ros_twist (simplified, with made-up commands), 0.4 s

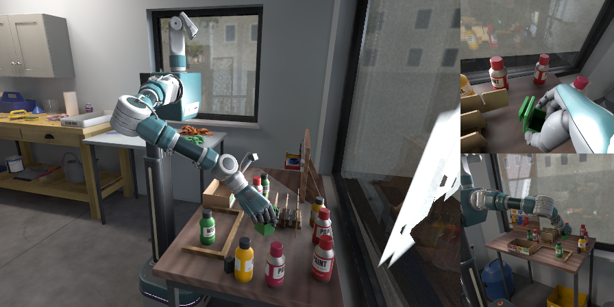R 587 -359 95, 26 37 -89, 82 -57 0, 26, tips 15 18 124, 15 75 125, 6 43 66, -9 40 59, -21 40 54. Base. Camera 738 -1094 560, -34 89 -31, 93 36 2

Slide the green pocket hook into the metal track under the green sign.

twist: {linear: {x: 0.017, y: 0.184, z: 0.136}, angular: {x: 0.00, y: 0.00, z: -0.17}}
gripper: {position: 0.011}
thumb: {thumb_x: 0.000, thumb_y: 0.000, thumb_z: 0.000}
index: {index_x: 0.000, index_y: 0.000, index_z: 0.000}
middle: {middle_x: 0.000, middle_y: 0.000, middle_z: -0.006}
ring: {ring_x: 0.000, ring_y: 0.002, ring_z: -0.003}
little: {little_x: -0.001, little_y: 0.003, little_z: -0.005}
cmd_vel: {linear: {x: 0.000, y: 0.000}, angular: {z: 0.000}}
